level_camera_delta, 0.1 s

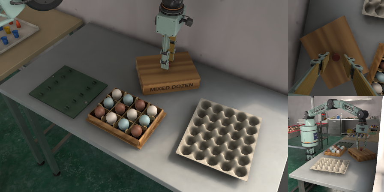R 110 778 969, 0 100 -1, -41 0 -91, 52. Base. Camera 876, 0 72 69, 100 -1 0

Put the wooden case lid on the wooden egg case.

R500513500500500500500 B500500500
